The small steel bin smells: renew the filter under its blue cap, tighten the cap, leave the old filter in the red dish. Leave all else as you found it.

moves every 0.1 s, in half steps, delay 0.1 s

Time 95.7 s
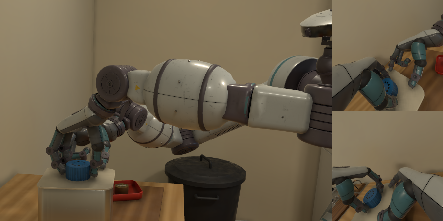C511 R450589509504551414400499494058t524505654i522613655m509554593e523605652 L451587492500600500594500465054t527484654i531410655m505409654e581536440

Rt496494499 L499502496500502500500t497502500i500496500m500495500
Lt497505499i499489499m500492500
R500490500 L500492500t496508499i499485499m500490500
R501468504t496497499 L500470500t498508500i499488500m500489500
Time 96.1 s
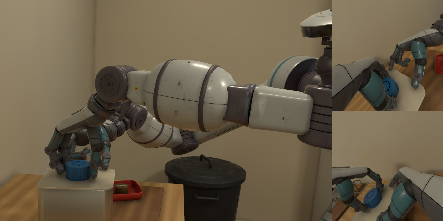C511 R450589509504551414400499494065t523499653i521616655m509554593e523605652 L451587491500600500593500464062t523486654i531404655m505404655e582536440

R505452519505498505500t498500500 L510446498500498502500t499508500i499491500m501489500
R508454541515492513500t501502500 L527436491499492506500t500509500i500492500m501489500e533466475
R513466561525488519500t501503501 L549440482499486513500t500507500i500493500m500491500e559462455
R516472572530486521500t501502501 L572454474499480521500t500504500m500495500e587468435
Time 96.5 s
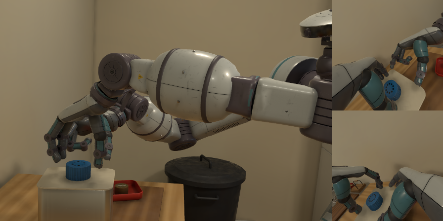C511 R451582512504556417400496492067t520498653i521616655m509554593e521600656 L453578491498600500594502466087t521497653i530389655m506389655e584532438

R515474577532484521500t501501500 L587466468500476525500t500501500
R515478577532484521500t501501500 L595474466500474525500t500499500
R514480575532484521500 L589474468500474525500
R514480573530486520500 L582476472499476523500
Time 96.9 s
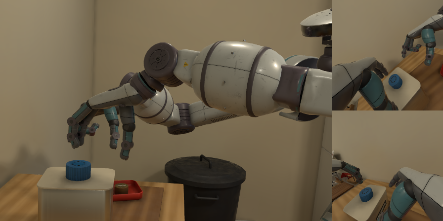C511 R454577528502573431403483480064t521500653i521616655m509554593e520587670 L469570484482598498597518482095t521500653i530385655m506385655e604527424

R511484563525488517500 L570478476498480519500
R508488548519492512500 L551486481499486513500
R505494528512494505500 L528492489499492506500
R500498510 L509500494e511494495
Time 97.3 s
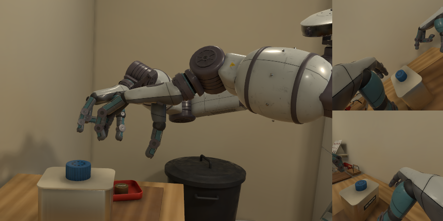C511 R457574542497584445408476469064t521500653i521616655m509554593e522579680 L483565479468594493595532496095t521500653i530385655m506385655e621530416

R497502503502498500500 L500502498
L498502500500500500500
R500498500
L502500500
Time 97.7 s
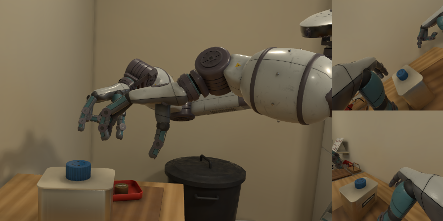C511 R457574544497585447409477467064t521500653i521616655m509554593e522578681 L484565478467594493594533497095t521500653i530385655m506385655e623529415

hold
hold
L500500500
hold
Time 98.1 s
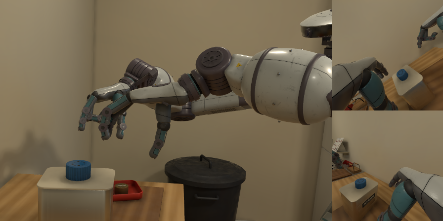C511 R457574544497585447409477467064t521500653i521616655m509554593e522578681 L484565478467594493594533497095t521500653i530385655m506385655e623529415

L502498500
hold
hold
hold
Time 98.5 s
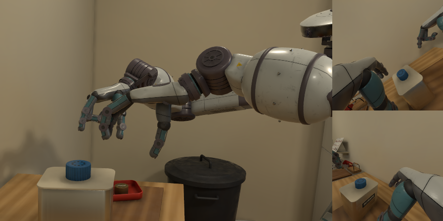C511 R457574544497585447409477467064t521500653i521616655m509554593e522578681 L485564478467594493594533497095t521500653i530385655m506385655e623529415

hold
hold
hold
hold
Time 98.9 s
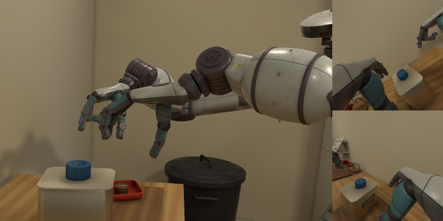C511 R457574544497585447409477467064t521500653i521616655m509554593e522578681 L485564478467594493594533497095t521500653i530385655m506385655e623529415

hold
hold
hold
hold
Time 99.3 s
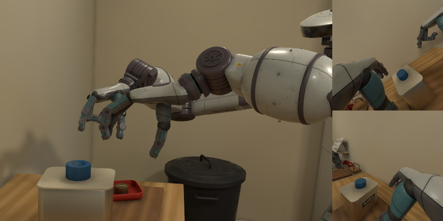C511 R457574544497585447409477467064t521500653i521616655m509554593e522578681 L485564478467594493594533497095t521500653i530385655m506385655e623529415

done
